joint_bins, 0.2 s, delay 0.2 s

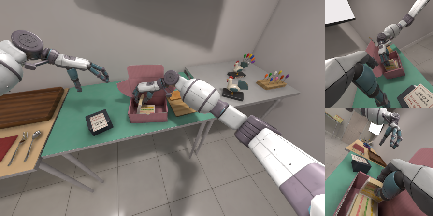R joints 74 28 -53 84 95 -52 -47, 784 48 115, 9 40 -91, 20 89 41, 10, tips 22 42 153, 30 72 155, 6 73 155. L joints 96 55 -64 85 116 -70 -54, 775 272 268, 4 -17 -98, -23 96 -18, 119, tips 21 14 152, 30 -130 154, 6 -130 154. Torso joints 473. Base. Head -8 46. Camera 200 -11 635, 69 -10 -72, -14 -99 0

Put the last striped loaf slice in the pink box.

121 130 134 126 136 128 115 19 128 128 128 128 128 128 128 128 128 128 128 128 128 128 128 128 255 128 128 128 128 128 128 128 128 128 128 128 128 128 128 128
